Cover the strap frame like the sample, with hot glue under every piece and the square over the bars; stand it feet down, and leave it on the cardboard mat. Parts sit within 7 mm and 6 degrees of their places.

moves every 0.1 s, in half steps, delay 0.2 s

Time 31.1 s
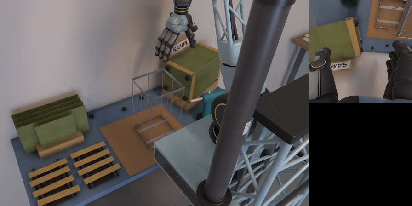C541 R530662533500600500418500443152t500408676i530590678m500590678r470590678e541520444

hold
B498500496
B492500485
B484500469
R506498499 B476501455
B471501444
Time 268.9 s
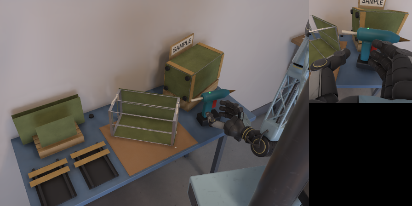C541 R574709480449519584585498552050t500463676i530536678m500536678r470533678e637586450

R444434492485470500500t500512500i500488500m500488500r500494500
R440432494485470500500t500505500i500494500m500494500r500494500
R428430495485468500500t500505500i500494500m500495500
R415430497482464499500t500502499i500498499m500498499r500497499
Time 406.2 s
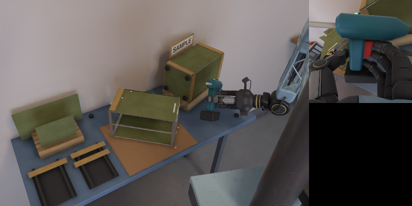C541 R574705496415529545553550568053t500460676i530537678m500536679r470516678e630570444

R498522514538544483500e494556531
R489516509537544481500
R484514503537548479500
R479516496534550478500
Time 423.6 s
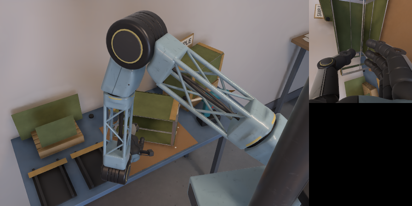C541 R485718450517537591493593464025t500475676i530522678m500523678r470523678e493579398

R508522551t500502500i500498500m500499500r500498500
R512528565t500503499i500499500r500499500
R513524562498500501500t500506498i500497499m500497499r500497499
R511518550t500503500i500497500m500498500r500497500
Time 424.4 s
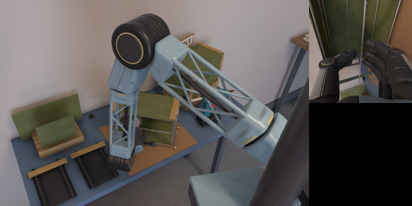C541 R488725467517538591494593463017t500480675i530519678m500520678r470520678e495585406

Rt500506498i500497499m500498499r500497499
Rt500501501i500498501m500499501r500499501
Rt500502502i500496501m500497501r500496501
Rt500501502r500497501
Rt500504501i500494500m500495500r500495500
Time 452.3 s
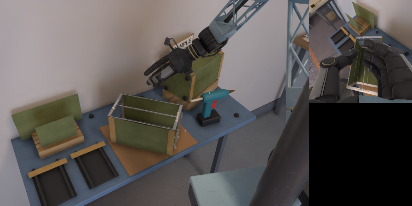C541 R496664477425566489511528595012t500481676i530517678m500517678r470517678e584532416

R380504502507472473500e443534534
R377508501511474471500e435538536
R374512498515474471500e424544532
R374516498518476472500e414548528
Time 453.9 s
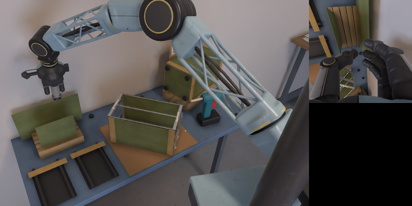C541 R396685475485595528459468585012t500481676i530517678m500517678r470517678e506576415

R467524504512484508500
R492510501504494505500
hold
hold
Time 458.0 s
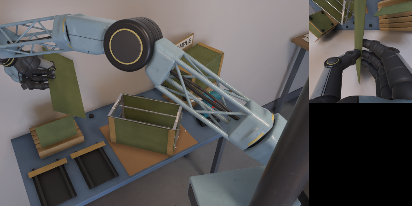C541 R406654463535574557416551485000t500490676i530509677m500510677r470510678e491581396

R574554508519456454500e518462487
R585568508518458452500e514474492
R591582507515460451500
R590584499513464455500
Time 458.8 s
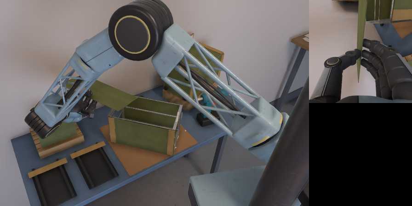C541 R441682463526536590485593467000t500490675i530510678m500510677r470510678e495568390

hold
hold
R500500500498502501500
R509500500
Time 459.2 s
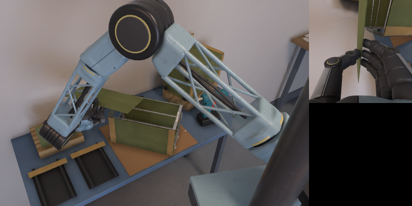C541 R444686461523536590491593465000t500490675i530510678m500510677r470510678e496567390

R549502496501492502500t500516492i500489495r500490496e524472505
R593506491502482505500e542448505
R620506488501480506500
R635508483500488504500
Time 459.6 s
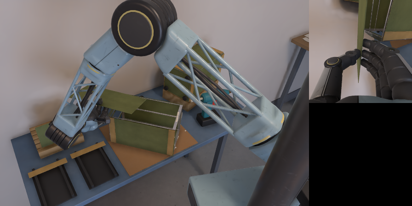C541 R454687461517536592492593465000t500490675i530510678m500510677r470510678e500562390

R642514480
R624516483
R595520492
R559522500
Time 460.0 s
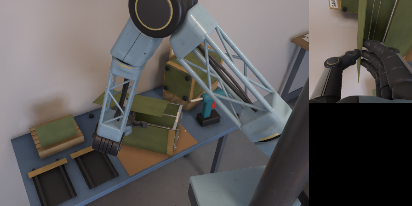C541 R482690457510537593492593464000t500490675i530510678m500510677r470510678e508553391

R530520504
R513516505
R504512505t500513494i500491496m500493497r500492496
R501508502t500505498i500497499m500497499r500497499
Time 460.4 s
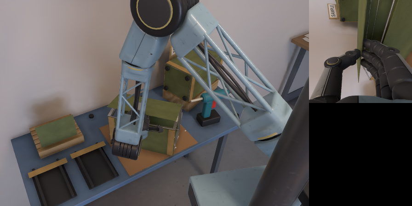C541 R491694457511537592492593464000t500490675i530510678m500510677r470510678e507555393

Rt500499500i500501500m500501500r500501500
hold
Rt500499500i500501500m500501500r500501500
Ri500501500m500501500r500501500
Rt500498500i500503500m500503500r500502500
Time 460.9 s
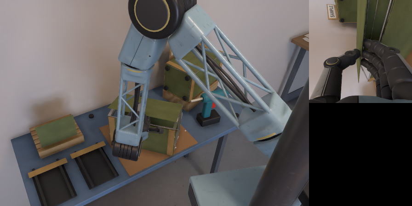C541 R491695457511536592492593464001t500488676i530512678m500512678r470512678e506556393

Rt500493500i500505500m500506500r500505500
hold
Rt500495500
Rm500500501
Ri500502500
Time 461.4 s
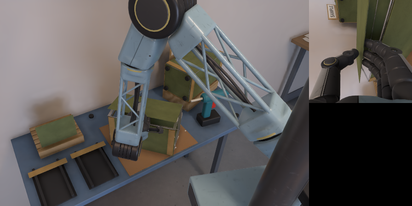C541 R491695457511537592492593464011t500482676i530515678m500517678r470516678e507556393

R501500497i500503500m500499500
R494500472e495502494
R484502446
R485516461505512496500i500501500
R491530500507524490500i500499500
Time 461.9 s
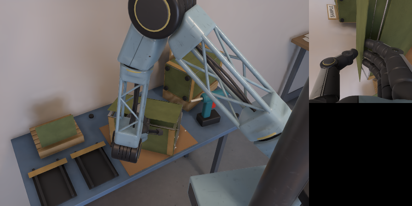C541 R489695452511537592492593464012t500481676i530518678m500516678r470517678e505556391

R496528515505520491500
hold
R504498498501502502500
hold
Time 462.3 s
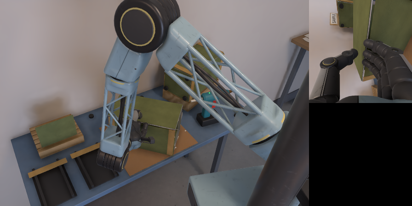C541 R488699452524532591492595468012t500481676i530516678m500516678r470516678e499564392

R500500500500500500500
R496494486
R493484470
R488462453
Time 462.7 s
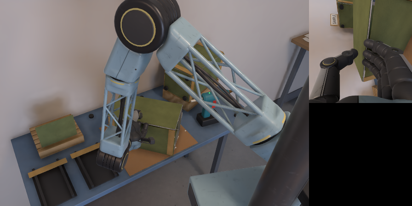C541 R488699451524533591492595468012t500481676i530516678m500516678r470516678e499564392

R483442444501504502500t500499500i500501500m500502500r500501500
R490446458509524511500t500495500i500505500m500505500r500505500
R499462483517546523500t500492500i500508500m500508500r500508500
R500470496519560529500t500489500i500511500m500510500r500511500
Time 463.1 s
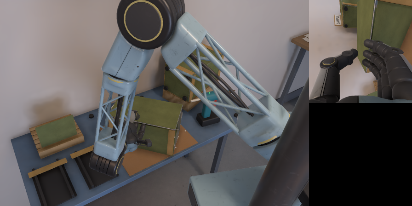C541 R486689440529531590486595472014t500480676i530517678m500518678r470518678e501557384

R504464494518564531500t500488500i500512500m500512500r500512500e502506514
R511452491515564533500t500488500i500512500m500512500r500512500e520488520
R516442491509562535500t500488500i500512500m500512500r500512500
R523428487504562538500t500488500i500512500m500512500r500512500
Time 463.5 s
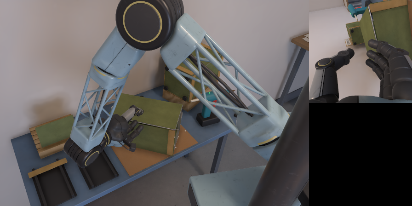C541 R488681438560531574457590496040t500468676i530531678m500531678r470531678e502557386

R528418483498560540500t500488500i500511500m500511500r500511500
R534414483492556541500
R536412484488550541500
R539412485487544539500
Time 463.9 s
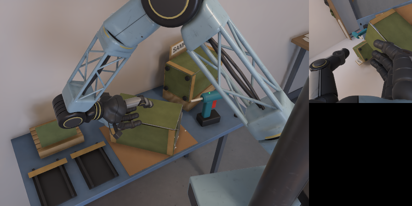C541 R492667435573548548438577516063t500456676i530542678m500542678r470542678e512547387

R542414486486538537500
R542416486484534538500
R544420487482532539500
R548422489482528537500
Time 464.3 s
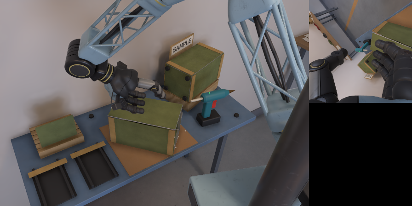C541 R501647430564575518424557531068t500453676i530545678m500545678r470545678e543526382

R549424491480526538500
R552424494479524540500
R561426499478524543500
R566428501474524545500
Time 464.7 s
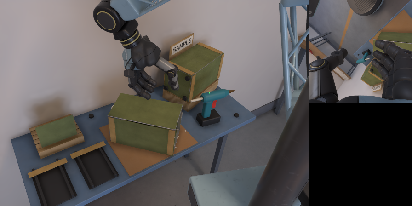C541 R509633427545589498418542538069t500453676i530545678m500545678r470545678e561517374

R573436506472524550500
R580444517470524555500
R586464529470526560500
R588488539473528561500
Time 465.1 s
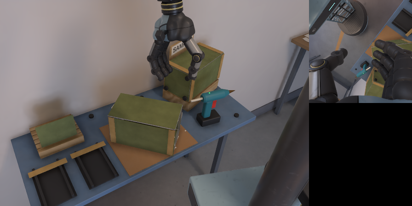C541 R525617428503596473414517548069t500453676i530545678m500545678r470545678e583510356

R589520552475530562500
R587546557479534560500
R579572563487536554500
R570588563494536549500
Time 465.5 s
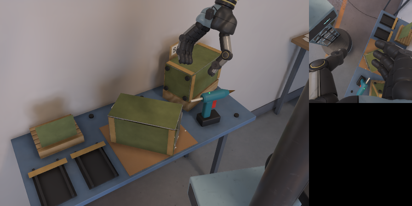C541 R540618436460583461423492563069t500453676i530545678m500545678r470545678e587510358

R561596558498536540500
R554600557500534535500
R546600549505532531500
R542600545507532525500
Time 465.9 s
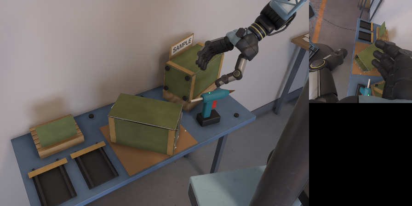C541 R555639451423559475451471582069t500453676i530545678m500545678r470545678e593517387

R538596540508532523500
R533594538509530520500
R529594535510530517500
R527592532510530517500
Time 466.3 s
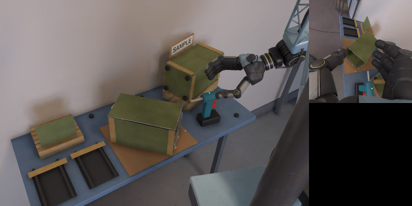C541 R563659461410543498478459589069t500453676i530545678m500545678r470545678e602529410

R526588528509528516500
R525584526509528516500e551582580
R521582523509530516500
R520580520509530516500
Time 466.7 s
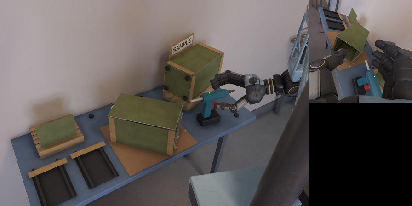C541 R569678468407531520503452587069t500453676i530545678m500545678r470545678e615546429

R520578520509530516500
R519576518507530516500
R516572517506532517500
R516568515504534518500
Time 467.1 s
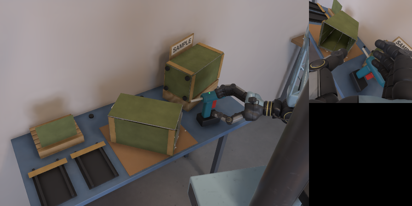C541 R574693473410519540525448582069t500453676i530545678m500545678r470545678e625561440

R515568513503536521500e557618538
R514566511498540525500
R512562512493544527500
R509554511487546530500
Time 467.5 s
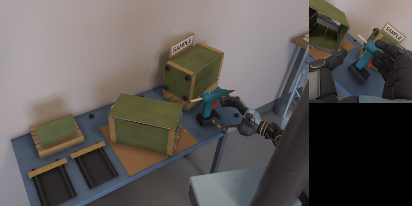C541 R578708477422506562552452570069t500453676i530545678m500545678r470545678e639586449

R504544509479550536500
R500532509469550538500
R495516509461546540500
R493504508466532531500
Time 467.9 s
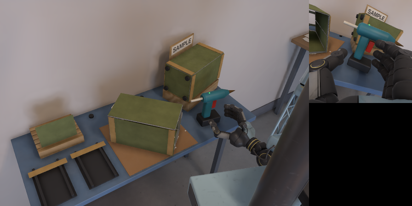C541 R581720480452501588586480548069t500453676i530545678m500545678r470545678e654615450

R495502504483516516500
hold
R498498501
hold
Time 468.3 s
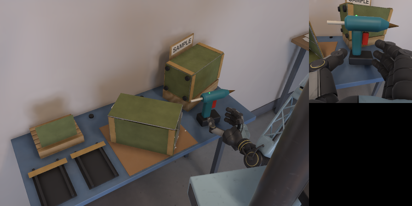C541 R581721481465509593594500535069t500453676i530545678m500545678r470545678e657616449

hold
R488502527
R478504554
R473506567
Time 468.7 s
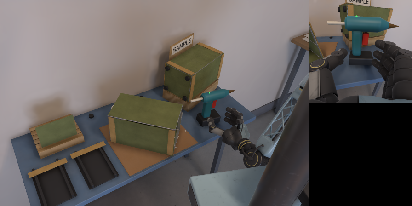C541 R580721483465508593594500535069t500453676i530545678m500545678r470545678e656616449

R474506564
R480504553
R486502542
R492502526
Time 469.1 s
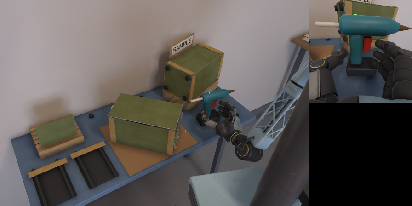C541 R575722497465508593594500535069t500453676i530545678m500545678r470545678e651615452

R495502513
hold
hold
R500500500t500502500i500498500m500498500r500498500
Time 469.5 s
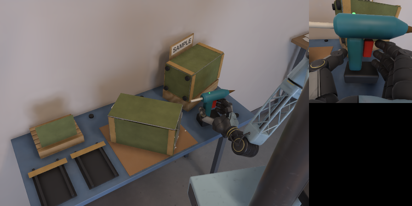C541 R573723501465508593594500535069t500453676i530545678m500545678r470545678e649614453

Rt500505500i500495500m500495500r500495500
hold
Rt500505500i500495500m500495500r500495500
Rt500501500i500495500m500495500r500495500
Ri500495500m500495500r500495500
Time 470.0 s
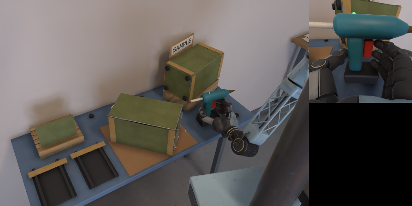C541 R573723501465508593594500535062t500456676i530541678m500541678r470541678e649614453

Ri500499500m500501500r500495500
Ri500501500m500501500r500495500
Ri500501500r500494500
Rr500494500
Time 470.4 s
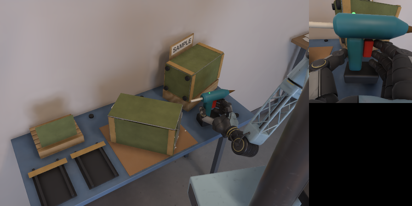C541 R573723501465508593594500535061t500456676i530539678m500540678r470535678e649614453

Rr500494500
Rr500494500
Rr500494500
Rr500494500
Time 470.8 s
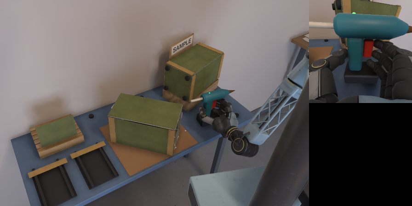C541 R573723501465508593594500535061t500456676i530540678m500540678r470529678e649614453

Rr500494500
Rr500494500
Rr500494500
Rr500494500
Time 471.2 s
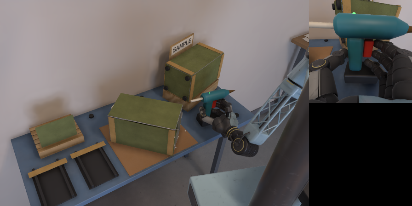C541 R573723501465508593594500535061t500456676i530540678m500540678r470522678e649614453

Rr500494500
Rr500494500
Rr500494500
Rt500504499i500498500m500498500r500498499
